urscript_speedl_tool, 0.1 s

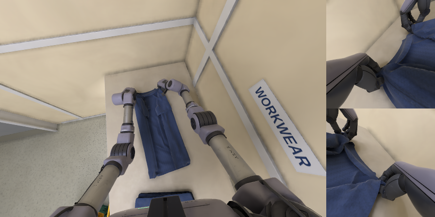R -13 782 469, -4 100 4, -63 -6 78, 0, tips 14 50 120, 22 60 126, 5 59 126, -11 52 122, -29 53 110. L -231 782 404, 1 100 5, -16 6 -99, 0, tips 15 -47 121, 22 -61 126, 5 -61 126, -11 -53 122, -29 -53 109. Base. Camera 802, 0 93 36, 100 0 0

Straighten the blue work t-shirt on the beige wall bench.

speedl(in_tool([0.001, 0.005, 0.015, 0.00, 0.00, 0.00]), a=5) # right
rq_move(255) # right
set_thumb([0.000, 0.000, 0.000]) # right
set_index([0.000, 0.000, 0.000]) # right
set_middle([0.000, 0.000, 0.000]) # right
set_ring([0.000, 0.000, 0.000]) # right
set_little([0.000, 0.000, 0.000]) # right
speedl(in_tool([0.000, 0.000, 0.000, 0.00, 0.00, 0.00]), a=5) # left
rq_move(255) # left
set_thumb([0.000, 0.000, 0.000]) # left
set_index([0.000, 0.000, 0.000]) # left
set_middle([0.000, 0.000, 0.000]) # left
set_ring([0.000, 0.000, 0.000]) # left
set_little([0.000, 0.000, 0.000]) # left
set_base([0.000, 0.000, 0.00])
